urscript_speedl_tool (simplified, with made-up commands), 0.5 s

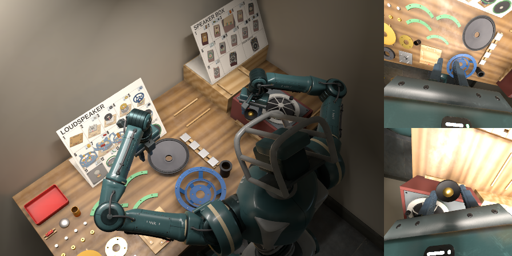R 248 1221 966, 1 100 -1, -94 1 33, 56. L -166 1119 696, 0 100 1, 69 0 72, 26. Base. Camera 1430, 0 81 59, 100 0 0

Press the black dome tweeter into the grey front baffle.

right: speedl(in_tool([-0.234, 0.043, 0.001, 0.00, 0.01, 1.60]), a=5)
right: rq_move(147)
left: speedl(in_tool([0.000, 0.000, 0.000, 0.00, 0.00, 0.00]), a=5)
left: rq_move(195)
set_base([0.000, 0.000, 0.000])
